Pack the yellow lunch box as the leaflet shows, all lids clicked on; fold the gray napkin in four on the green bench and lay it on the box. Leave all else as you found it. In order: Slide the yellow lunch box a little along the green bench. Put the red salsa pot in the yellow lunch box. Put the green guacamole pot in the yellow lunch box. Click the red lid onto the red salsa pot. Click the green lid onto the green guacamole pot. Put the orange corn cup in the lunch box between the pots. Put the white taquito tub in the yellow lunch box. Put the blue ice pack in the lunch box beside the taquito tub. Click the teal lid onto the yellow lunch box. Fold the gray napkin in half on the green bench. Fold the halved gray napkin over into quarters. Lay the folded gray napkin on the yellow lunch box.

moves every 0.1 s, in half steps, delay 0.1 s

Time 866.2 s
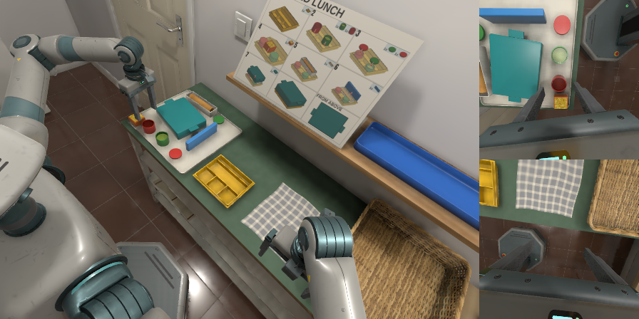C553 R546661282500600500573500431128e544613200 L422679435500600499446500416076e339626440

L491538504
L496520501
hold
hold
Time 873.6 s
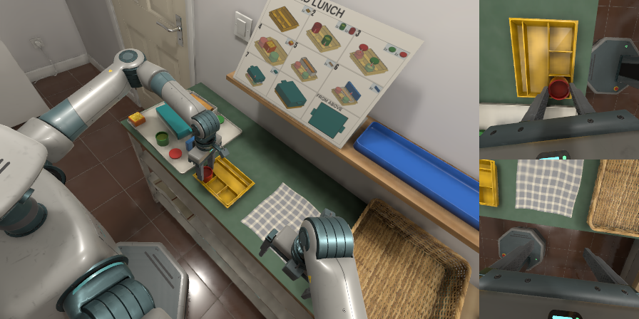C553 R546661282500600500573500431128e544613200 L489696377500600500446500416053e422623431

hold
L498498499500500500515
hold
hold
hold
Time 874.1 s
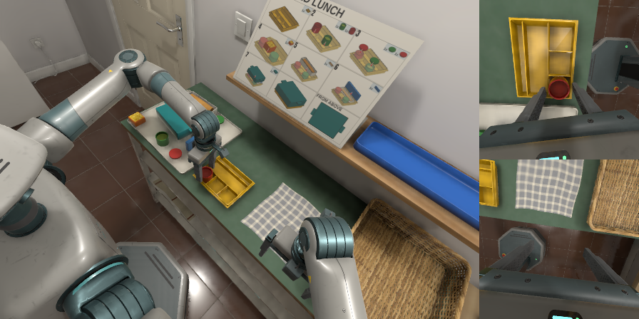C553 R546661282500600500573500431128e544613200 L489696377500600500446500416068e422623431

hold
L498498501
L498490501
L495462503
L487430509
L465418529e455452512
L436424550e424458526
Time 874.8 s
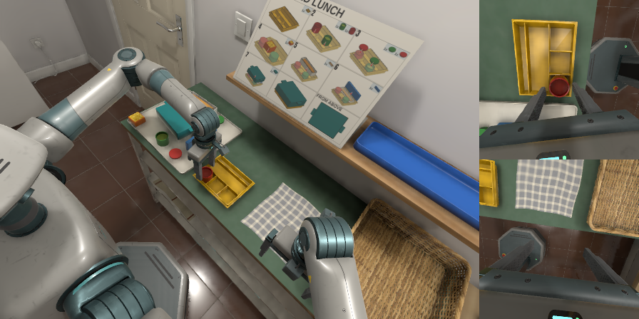C553 R546661282500600500573500431128e544613200 L488694378500600500446500416068e421621431

L411450572e395476541
L397474585e379496547
L389490591e368508546
L386496592
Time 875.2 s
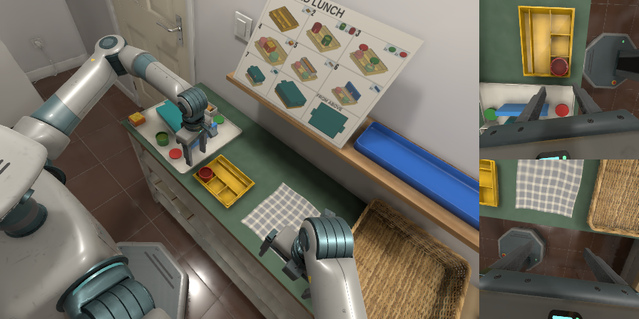C553 R546661282500600500573500431128e544613200 L477683387501600500446501416068e407616436

L386498592499500502500
L386498592
L386500592
L389502589e364522511
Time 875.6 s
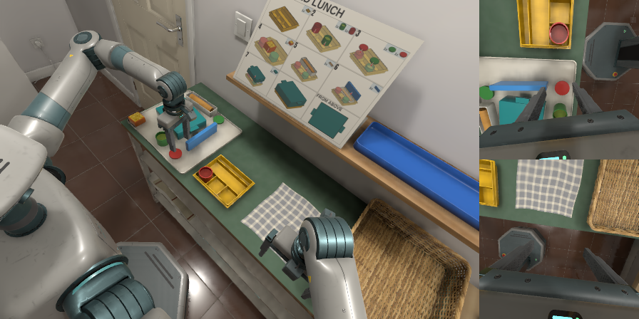C553 R546661282500600500573500431128e544613200 L460682402501600500446500416068e384619442

L400504580e379516503
L416508568
L438512549
L460516532
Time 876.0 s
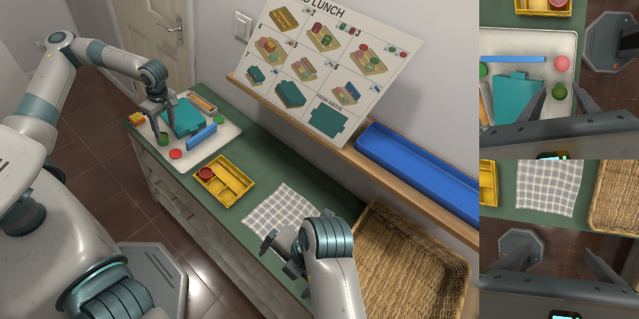C553 R546661282500600500573500431128e544613200 L444683416501600499446500416068e363622444

L477514516
hold
hold
hold
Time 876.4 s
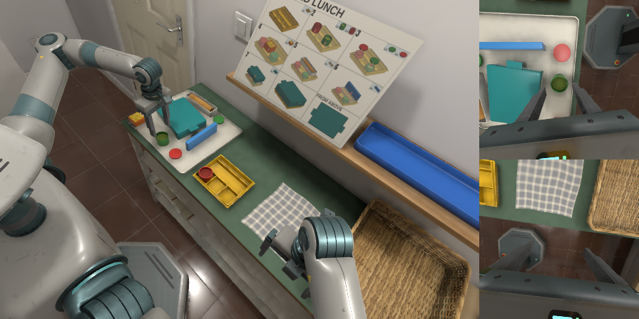C553 R546661282500600500573500431128e544613200 L439685420500600500446500416068e357624444

L498498499
hold
L498502499500500500504
L498528499
L498554499
L498564499
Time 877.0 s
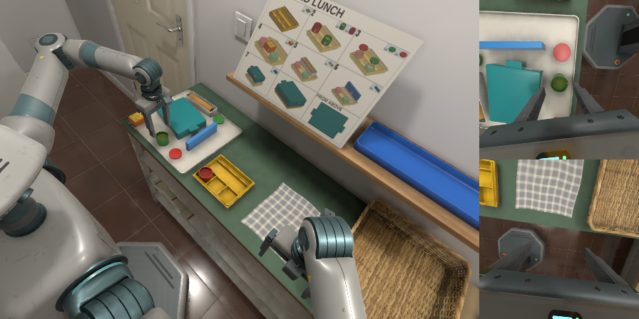C553 R546661282500600500573500431128e544613200 L439686420500600500446500416072e357624444

L498556499
L499536498
hold
hold
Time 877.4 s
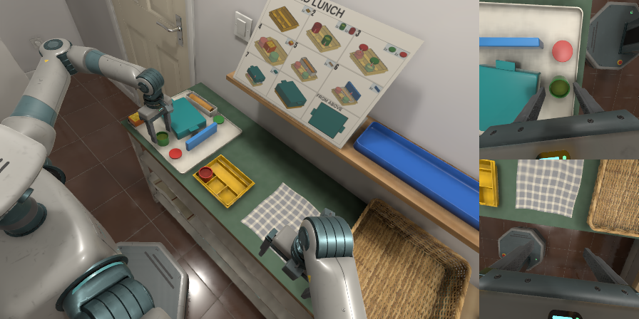C553 R546661282500600500573500431128e544613200 L439695420500600500446499416072e357629444

hold
hold
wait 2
L498498499500500500477
hold
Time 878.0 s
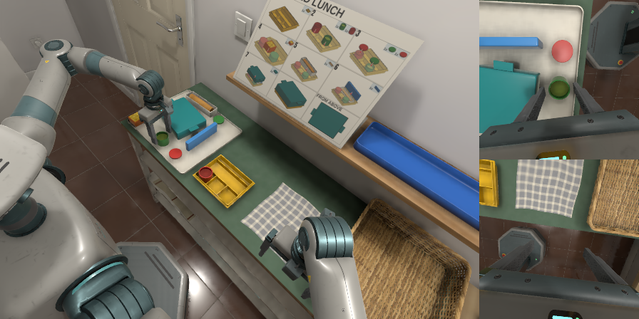C553 R546661282500600500573500431128e544613200 L439696420500600500446500416072e357630444

hold
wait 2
L498496499
L501476498
L501444496
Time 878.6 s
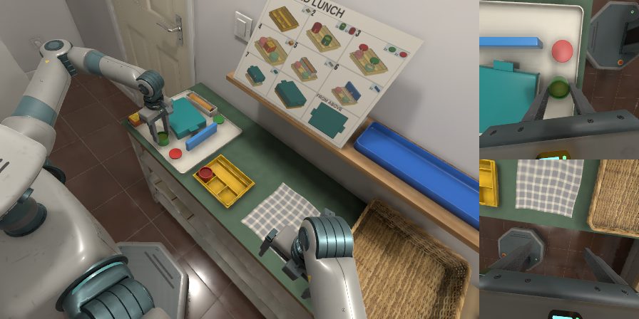C553 R546661282500600500573500431128e544613200 L439696420500600500446500416053e357630444

L515416485
L535400466e551440496
L560412444e585438495
L581438425e614446493
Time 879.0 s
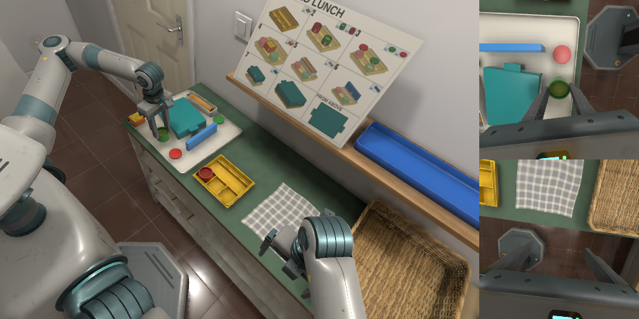C553 R546661282500600500573500431128e544613200 L441686418500600500446500416054e360625444

L597466413e632460490
L605484407
L606494403501500498500
L606498403
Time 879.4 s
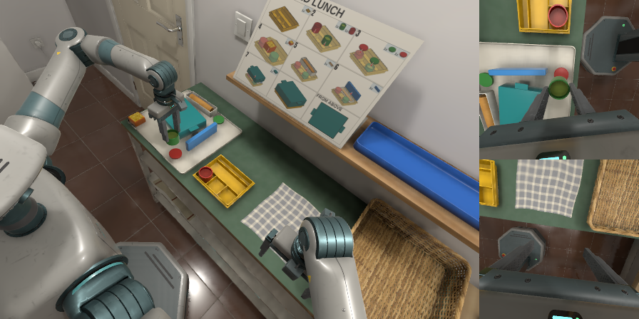C553 R546661282500600500573500431128e544613200 L455678406499600500446500416054e379617443

L606498403
L606498403e637482456
L606498403
L606500403
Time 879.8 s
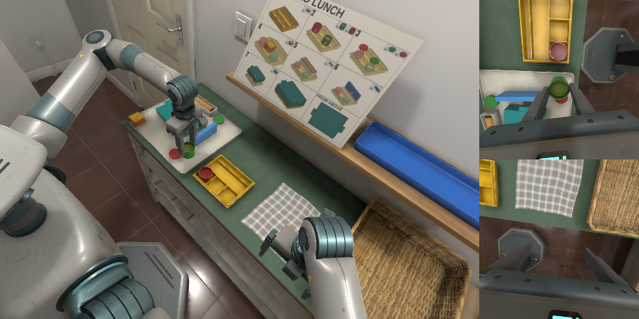C553 R546661282500600500573500431128e544613200 L472678390499600500446500416054e402614437

L606500403
L606500403
L606500405e620494422
L604502405
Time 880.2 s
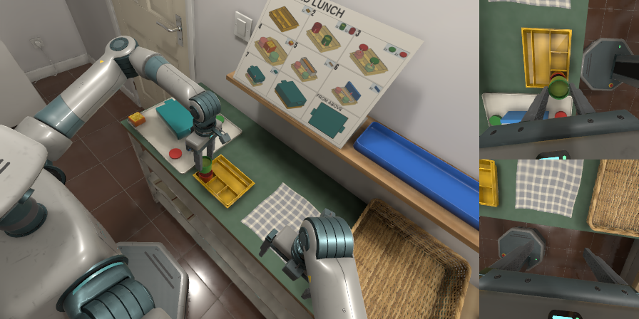C553 R546661282500600500573500431128e544613200 L490678375499600500446500416054e423612427

L595508413
L582516423
L561522445
L539526465
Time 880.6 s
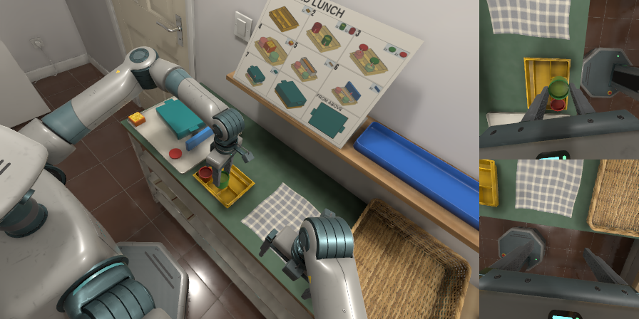C553 R546661282500600500573500431128e544613200 L506680361499600500446500416054e440612415

L520522481
hold
hold
hold
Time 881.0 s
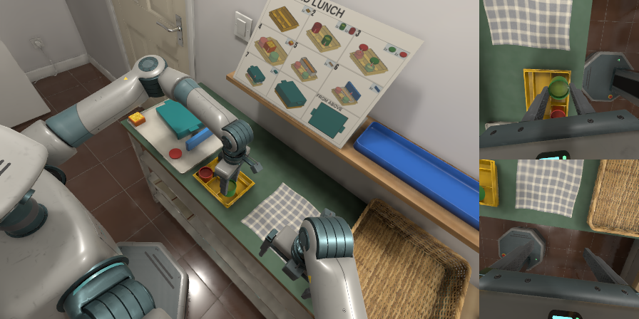C553 R546661282500600500573500431128e544613200 L511684357500600500446500416054e445615410

hold
hold
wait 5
L496516501
L494532500
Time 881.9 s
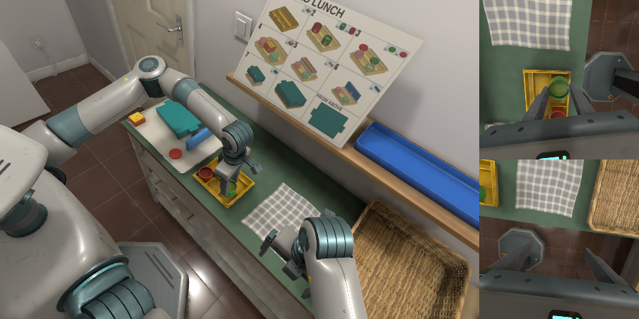C553 R546661282500600500573500431128e544613200 L511684356500600500446500416054e445615410

L494544500e505524504
L496544501e506524502
L496542499e506524502
L498538499e506526502
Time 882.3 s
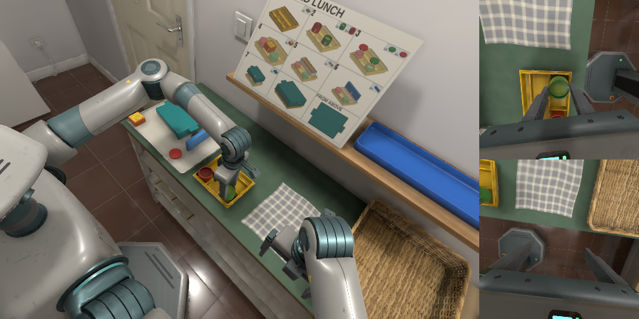C553 R546661282500600500573500431128e544613200 L511691356500600500446500416054e446618411

L498530499e506520500
L496522499e504514499
L496512499
hold
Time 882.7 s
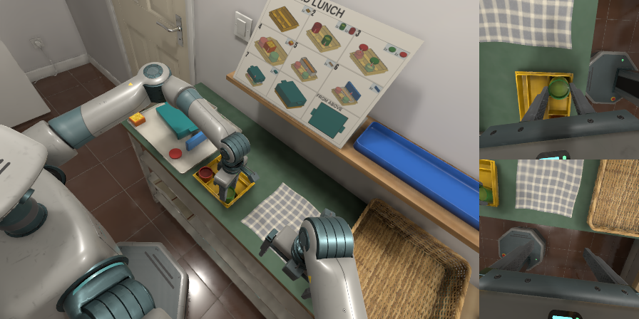C553 R546661282500600500573500431128e544613200 L511696356500600500446500416054e446621411

L498500499
hold
hold
L498498499500500500514
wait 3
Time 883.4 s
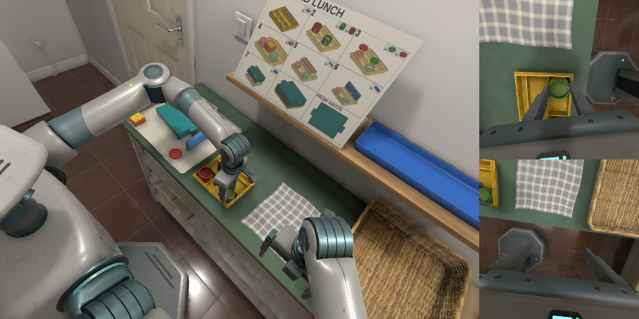C553 R546661282500600500573500431128e544613200 L511696356500600500446500416054e446621411

hold
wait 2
L498496501
L495480503500498500500
L490450507500494500500
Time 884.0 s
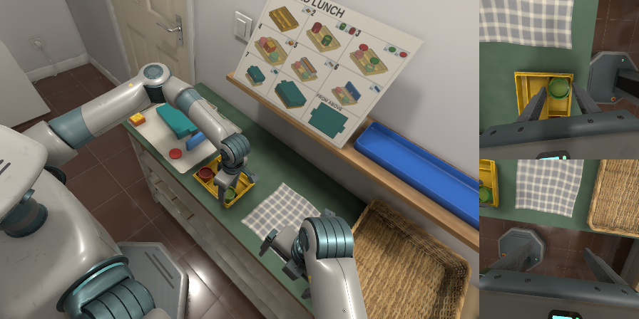C553 R546661282500600500573500431128e544613200 L511696356500600500446500416068e446621411

L474438520500486500500
L450448538500474500500
L428468556500462500500
L416484568498456499500e420482562
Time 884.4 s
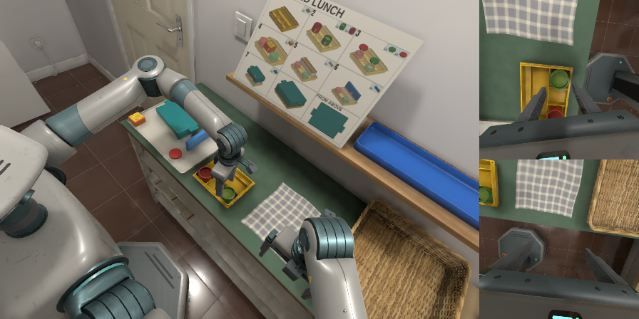C553 R546661282500600500573500431128e544613200 L506688360500600500454500411068e443617414

L411492570498452499500
L409496572500452500500
L409500572499452502500
L409500572499452502500
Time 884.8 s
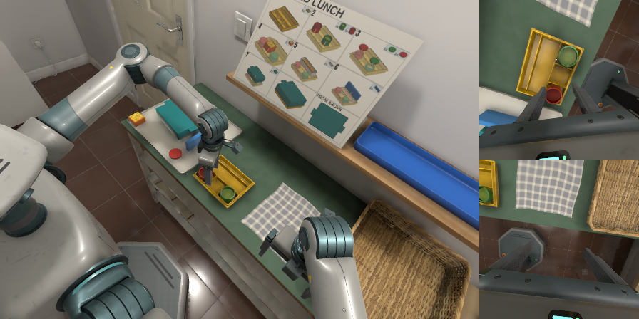C553 R546661282500600500573500431128e544613200 L493687371501600500478500402068e429614424

L409500572499452502500e403494549
L409498572499452502500
L409498572499452502500
L409498572500452500500
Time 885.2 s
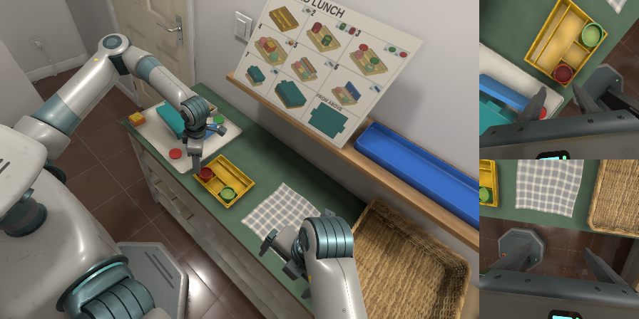C553 R546661282500600500573500431128e544613200 L479687383500600499505499400068e413613433

L409500572500452500500
L411500572500452500500
L414504569501456502500e397506525
L422510563501460502500e405504519
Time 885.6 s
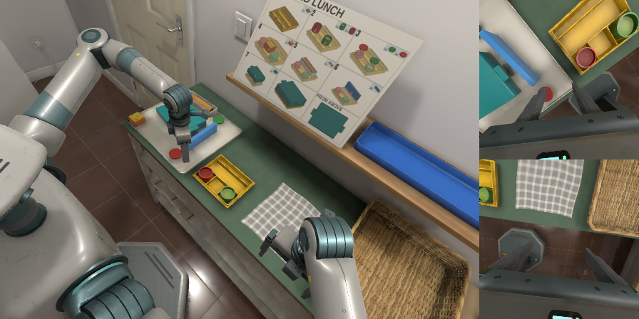C553 R546661282500600500573500431128e544613200 L465687394501600499531499405068e395614439

L436514550499470502500
L455518535500480500500
L471518521
hold
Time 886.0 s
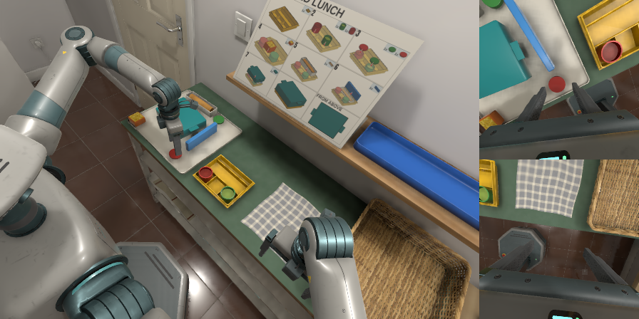C553 R546661282500600500573500431128e544613200 L456690402500600499546499411068e381615442

hold
hold
hold
L498528499502502501508
L498554499
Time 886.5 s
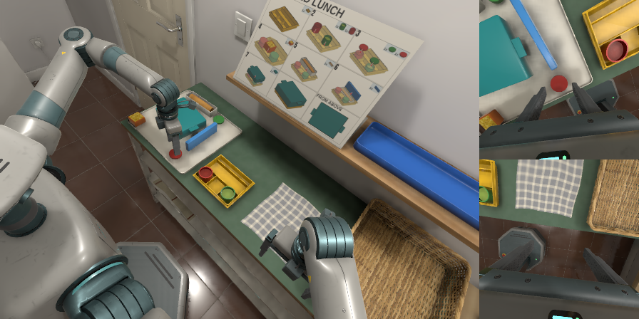C553 R546661282500600500573500431128e544613200 L455691403500600500547500412068e380616442

L496566499
L496558499
L498536499
hold
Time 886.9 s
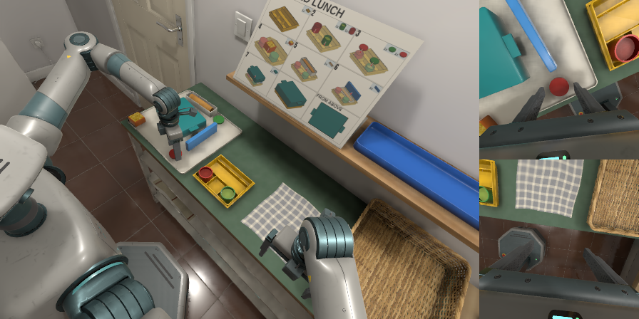C553 R546661282500600500573500431128e544613200 L455700403500600500546500411076e381621443

L498506499
hold
hold
hold
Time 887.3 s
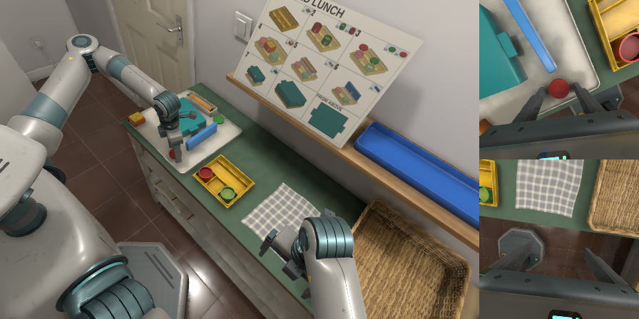C553 R546661282500600500573500431128e544613200 L455702403500600500546500411076e381623444

L498498499500500500460
L498498499500500500460
L498498499500500500460
L498498499500500500490
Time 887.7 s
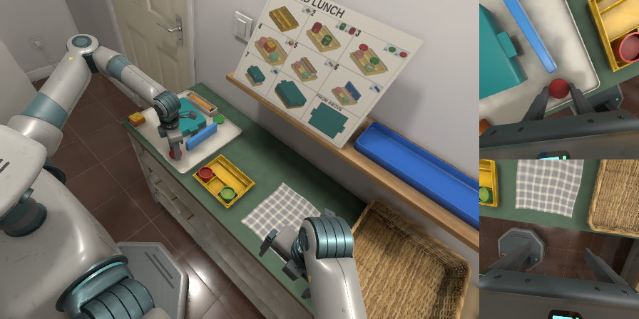C553 R546661282500600500573500431128e544613200 L455702403500600500546500411053e381623444

L498498499500500500490
L498496499500500500490
L498490499500502500500
L498466499500506500500
L501440498500514500500
L509422492500526500500
